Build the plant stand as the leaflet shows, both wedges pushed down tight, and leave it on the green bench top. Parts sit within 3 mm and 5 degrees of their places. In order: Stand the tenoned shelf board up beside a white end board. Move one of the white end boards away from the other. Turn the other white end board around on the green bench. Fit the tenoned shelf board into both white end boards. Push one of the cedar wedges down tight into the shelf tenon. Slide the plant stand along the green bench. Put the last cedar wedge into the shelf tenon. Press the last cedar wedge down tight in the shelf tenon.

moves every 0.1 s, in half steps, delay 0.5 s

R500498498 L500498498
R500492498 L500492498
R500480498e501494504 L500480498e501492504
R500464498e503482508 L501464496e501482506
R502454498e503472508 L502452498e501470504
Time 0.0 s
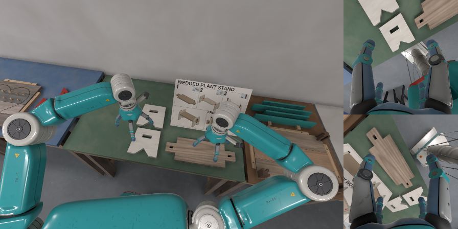C555 R547655326499600500400499492126t500427623i572500623m500572623r428500623e602616280 L465643341500600500600500509126t500573623i573500623m500427623r427500623e400602310

R502446498e501468508 L500446498e504464501
R500442498e499466508 L500444498e504462499
R500450498e499468506 L500452498e502464500
R500456498e501468504 L500456498e502464500
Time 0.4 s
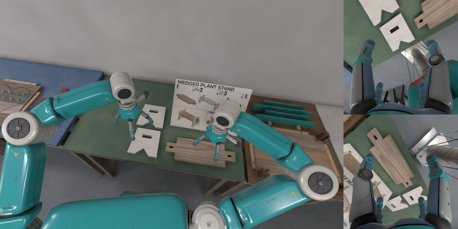C555 R547653326499600500400499492126t500427623i572500623m500572623r428500623e602615281 L465640340500600500600500509126t500573623i573500623m500427623r427500623e400602310

R500460500e501468504 L500460498e500466500
R500462500e501470506 L500462498e500468502
R500458498e501470506 L500458500e502466502
R500460498e501470506 L502458500e502466502
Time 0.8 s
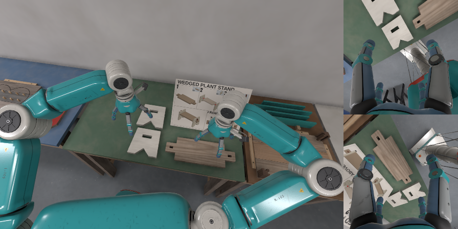C555 R547640326499600500400499492126t500427623i572500623m500572623r428500623e603607283 L465628340500600500600500509126t500573623i573500623m500427623r427500623e401592310

R500470498e503474504 L502470498e499474504
Re501492506 L500488498e497490505
R500496500
hold
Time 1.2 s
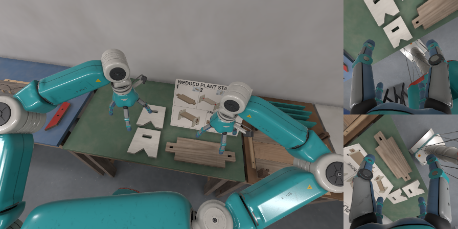C555 R547633326499600500400499492126t500427623i572500623m500572623r428500623e603602284 L465620340500600500600500509126t500573623i573500623m500427623r427500623e401587310

hold
hold
B500500499
B500500490
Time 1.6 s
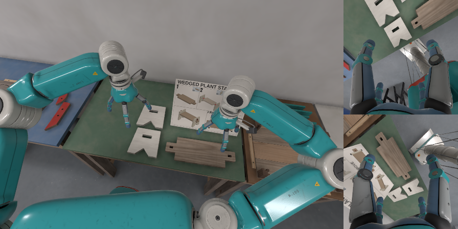C555 R547629326499600500400499492126t500427623i572500623m500572623r428500623e603597285 L465616340500600500600500509126t500573623i573500623m500427623r427500623e401582311

B500500475
R501496496 B500500464
R503496493 L503496495 B500498469
B501497483
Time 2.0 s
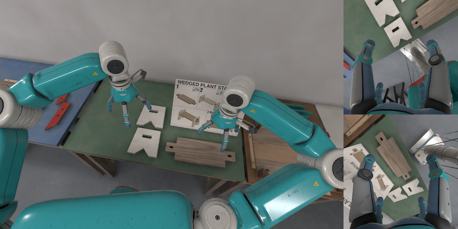C555 R547629326499600500400499492126t500427623i572500623m500572623r428500623e603597285 L465616340500600500600500509126t500573623i573500623m500427623r427500623e401581311

R499498502 L497498503 B508496489
B522495486
L502498499 B536495483
B547496484
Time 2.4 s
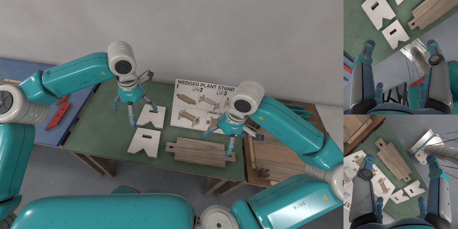C555 R552629320499600500400499499126t500427623i572500623m500572623r428500623e605597277 L471616340500600500600500502126t500573623i573500623m500427623r427500623e405581314

B554497480
B557496475
B555496478
B547495486
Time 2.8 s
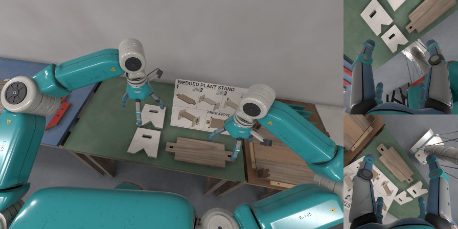C555 R558628319499600501400499506126t500427623i572500623m500572623r428500623e607597271 L478615345500600501600500495126t500573623i573500623m500427623r427500623e410581323

B537494494
B523494506
R497496490502500499500
hold
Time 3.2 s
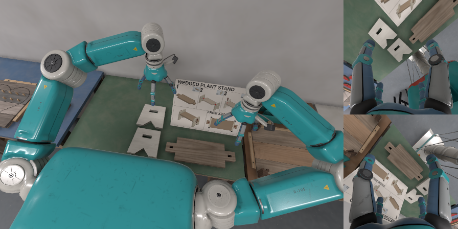C555 R567628334499600500401499516126t500427623i572500623m500572623r428500623e611597279 L491616368500600500599500484126t500573623i573500623m500427623r427500623e420581351

R497496495
hold
hold
hold
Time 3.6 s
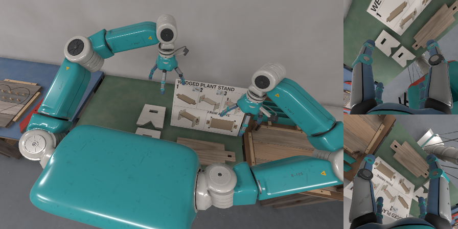C555 R572629344499600500402499520126t500427623i572500623m500572623r428500623e614597288 L497616380500600500598500481126t500573623i573500623m500427623r427500623e427581369

hold
hold
hold
hold
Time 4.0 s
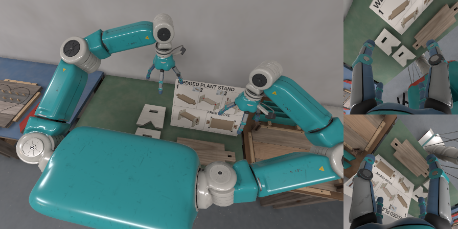C555 R571629344499600501402499519126t500427623i572500623m500572623r428500623e614597289 L496616380500600500598500482126t500573623i573500623m500427623r427500623e426581369

B500500500 E500505
E502524
E504548
E505563
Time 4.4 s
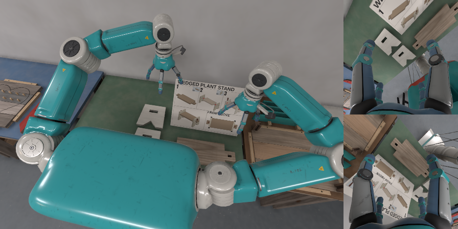C555 R571629344499600501402499519126t500427623i572500623m500572623r428500623e614597289 L496616380500600500598500482126t500573623i573500623m500427623r427500623e426581369

E504557
hold
hold
hold
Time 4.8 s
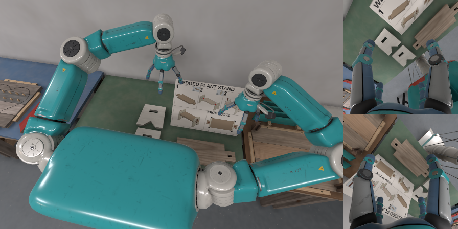C555 R571629344499600501402499519126t500427623i572500623m500572623r428500623e614597289 L496616380500600500598500482126t500573623i573500623m500427623r427500623e426581369

hold
hold
hold
hold
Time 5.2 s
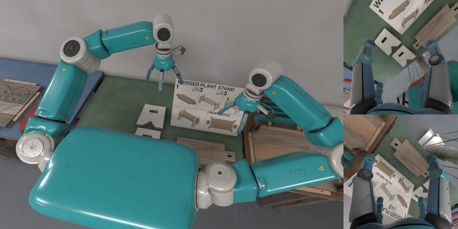C555 R571629344499600501402499519126t500427623i572500623m500572623r428500623e614597289 L496616380500600500598500482126t500573623i573500623m500427623r427500623e426581369

Li501500500r499500500
Li507500497r493500497
Li513500493r487500493
Li519500488r481500488
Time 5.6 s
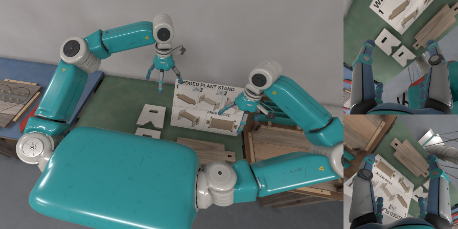C555 R571629344499600501402499519126t500427623i572500623m500572623r428500623e614597289 L496616380500600500598500482126t500573623i573500623m500427623r427500623e426581369

hold
Li511500492r489500492
Li507500495r493500495
hold
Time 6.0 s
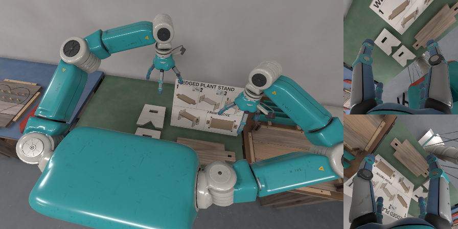C555 R571629344499600501402499519126t500427623i572500623m500572623r428500623e614597289 L496616380500600500598500482126t500573623i578500621m500427623r422500621e426581369

hold
Ri501500499r499500499
Ri507500497r493500497
Ri512500494r488500494
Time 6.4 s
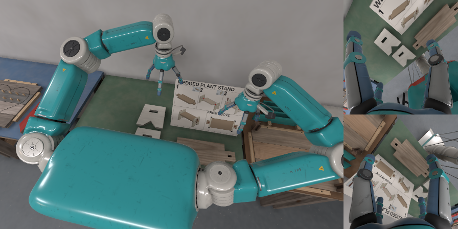C555 R571629344499600501402499519126t500427623i572500623m500572623r428500623e614597289 L496616380500600500598500482126t500573623i595500610m500427623r405500610e426581369

Ri519500489r481500489
hold
Ri511500492r489500492
Ri507500494r493500494
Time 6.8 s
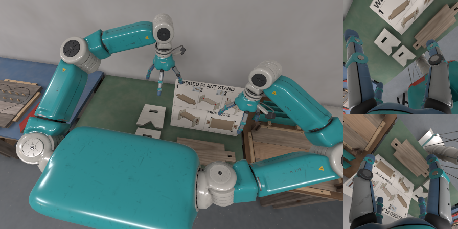C555 R571629344499600501402499519126t500427623i574500622m500572623r426500622e614597289 L496616380500600500598500482126t500573623i595500610m500427623r405500610e426581369

hold
hold
L502518490500490500500t500492500m500508500
L505540482500478500500t500488500m500512500
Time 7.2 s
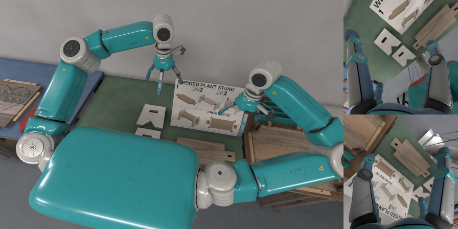C555 R571629344499600501402499519126t500427623i591500613m500572623r409500613e614597289 L496616380500600500598500482126t500573623i595500610m500427623r405500610e426581369

L506556475500470500500t500489500m500511500
L509564472500464500500t500491499m500511499
L510568469500462500500t500493500m500511500
L510568469500462500500t500495500m500511500
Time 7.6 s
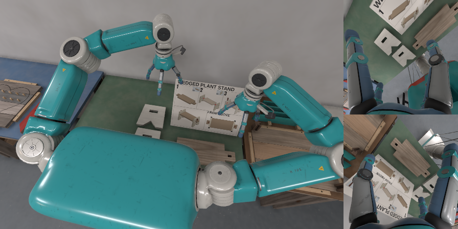C555 R571629344499600501402499519126t500427623i596500609m500572623r404500609e614597289 L496616380500600500598500482126t500572623i595500610m500427623r405500610e426581369

L508568470500462500500t500495500m500511500
L508570470500462500500t500494500m500505500
L510570469500464500500t500493500m500505500
L510570469500462500500m500501500
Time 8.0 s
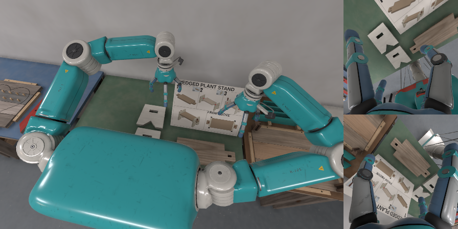C555 R571629344499600501402499519126t500427623i596500608m500572623r404500608e614597289 L497629375500600500600500506102t500558623i595500610m500442623r405500610e425585371

L508568470500462500500i500500499m500512499r500500499
L508566470500462500500t500501500i501500499m500501500r499500499
L509568472500462500500t500498500
L510570469500462500500t500497500m500496500
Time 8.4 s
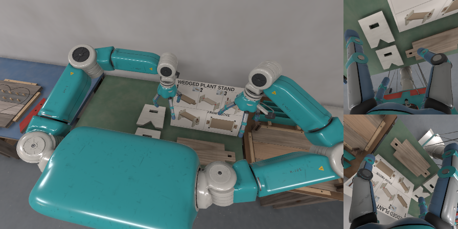C555 R571629344499600501402499519126t500427623i596500608m500572623r404500608e614597289 L499645369500600500594500534085t500551623i595500610m500453623r405500610e427590372

L510568469500462500500i503500497r497500497
L510570469500462500500i503500497r497500497
L509568472502464499500
L508568470502464499500
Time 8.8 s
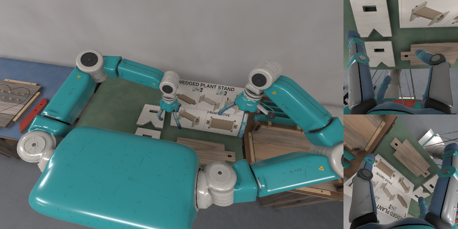C555 R571629344499600501402499519126t500427623i596500608m500572623r404500608e614597289 L502662362500600500579500562077t500548623i594500611m500457623r406500611e431597373

L508570470499462498500
L511568471499462498500
L511568471500462500500
L508566470500464500500
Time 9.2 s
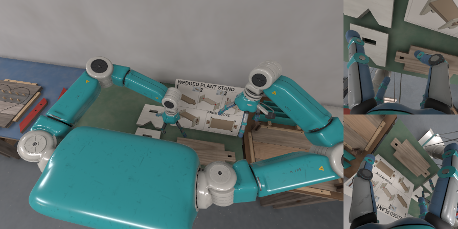C555 R571629344499600501402499519126t500427623i596500608m500572623r404500608e614597289 L504676356499600500561500579076t500545623i594500611m500455623r406500611e435602372

L506558475500468500500
L504542480500476500500
L504524489502486499500
L502510495502494499500
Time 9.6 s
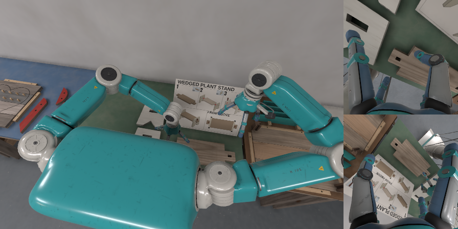C555 R571629344499600501402499519126t500427623i596500608m500572623r404500608e614597289 L506691350500600500537500593076t500545623i594500611m500455623r406500611e441610371

L501500497500498500500
L499498498
hold
hold
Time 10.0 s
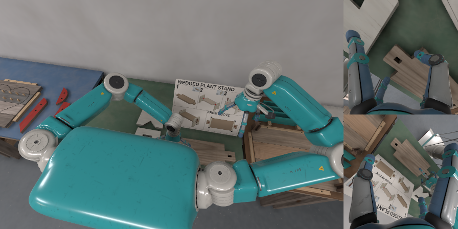C555 R571629344499600501402499519126t500427623i596500608m500572623r404500608e614597289 L507703346500600500517501599076t500545623i594500611m500455623r406500611e445617368

hold
hold
L499496498
L499494498
hold
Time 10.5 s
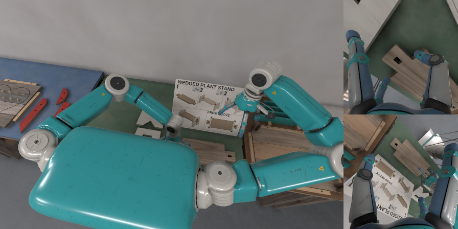C555 R571629344499600501402499519126t500427623i596500608m500572623r404500608e614597289 L507704345500600500515500599076t500545623i594500611m500455623r406500611e446618368

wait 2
L503512492
L507528486
L505530487e506536493
L502526495e499538498
L501524497e503528497
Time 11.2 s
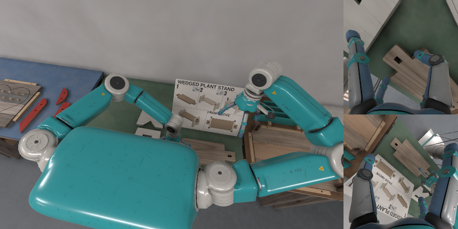C555 R571629344499600501402499519126t500427623i596500608m500572623r404500608e614597289 L507703345500600500515500599076t500545623i594500611m500455623r406500611e446618368

L501522497e503520497
hold
L497502499
hold
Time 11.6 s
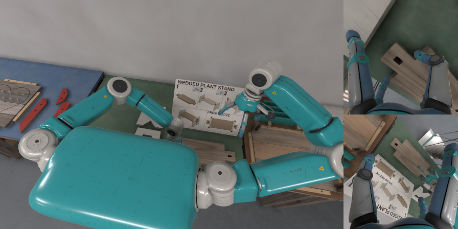C555 R571629344499600501402499519126t500427623i596500608m500572623r404500608e614597289 L508708344500600500515500599076t500545623i594500611m500455623r406500611e447622367

Lt500492500i502500498m500508500r498500498
Lt500488500m500512500
Lt500488500m500512500
Lt500492500m500509500
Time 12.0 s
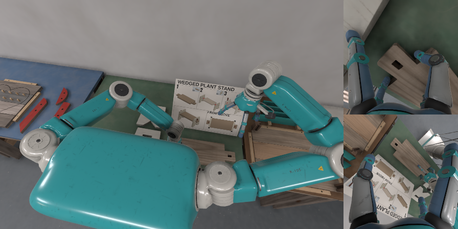C555 R571629344499600501402499519126t500427623i596500608m500572623r404500608e614598289 L509712343500600500515500599076t500545623i594500611m500455623r406500611e448627366

Lt500495498i502500498m500507498r498500498
Lt500487495i499500500m500518493r501500500
Lt500477490i498500502m500530485r503500502
Lt500476490i496500503m500531485r504500503
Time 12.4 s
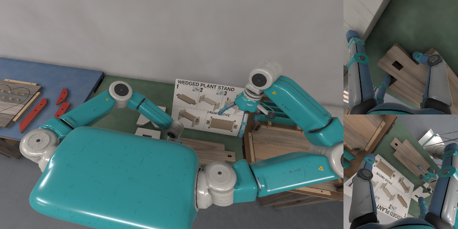C555 R571629344499600501402499519126t500427623i596500608m500572623r404500608e614598289 L508713343500600500515500599061t500537624i593500611m500463623r407500611e448627366

Lt500473489i495500504m500534483r505500504
Li494500505r506500504
Lm500535483
Li494500505m500535482r506500504
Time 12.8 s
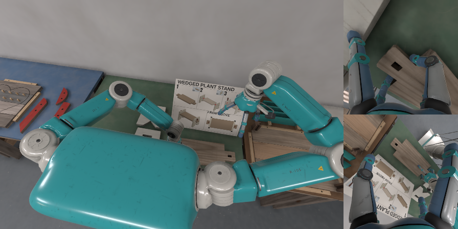C555 R571629344499600501402499519126t500427623i596500608m500572623r404500608e614598289 L508713344500600500515500599052t500533623i593500612m500468622r407500612e448627366

hold
L499492498
L499478498
L500464500
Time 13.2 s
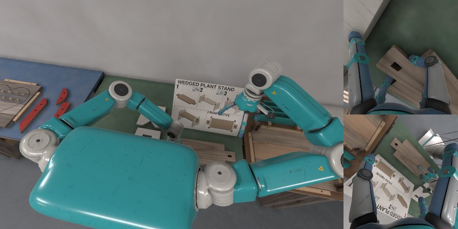C555 R571629344499600501402499519126t500427623i596500608m500572623r404500608e614598289 L508712343500600500515500599049t500531623i591500613m500468622r409500613e447627367

L500448500500500500500
L499432498501500497500
L497418499499500494500
L497408499497500488500
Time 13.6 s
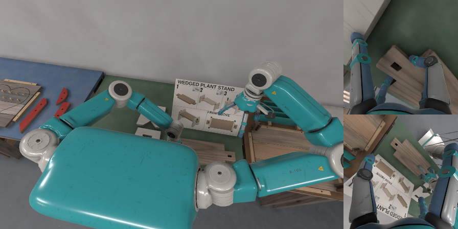C555 R571629344499600501402499519126t500427623i596500608m500572623r404500608e614598289 L508712343501600500515500599049t500531623i589500615m500468622r411500614e447626367

L496398500497500484500
L494392501497500479500
L493394499496500477500
L491392500496500477500
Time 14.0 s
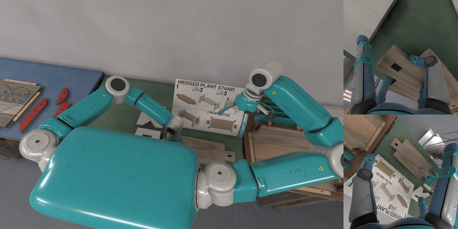C555 R571629344499600501402499519126t500427623i596500608m500572623r404500608e614598289 L508700343502600500515500599049t500531623i584500618m500468622r418500620e444617369

L492392501496500476500
L489392500497500473500
L489394500497500473500
L487394501496500471500
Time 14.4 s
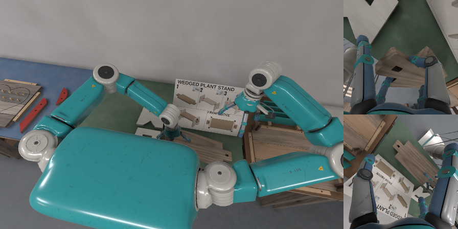C555 R571629344499600501402499519126t500427623i596500608m500572623r404500608e614598289 L508681344513599498515500599049t500531623i584500618m500468622r419500620e437608373

L485398500494500468500
R487494506500494500500t500509500m500492500 L485406500495500465500
R464490518500484500500t500512500m500488500 L489418500495500465500
R441486531500474500500t500511500m500489500e482490567 L517434499494500468500
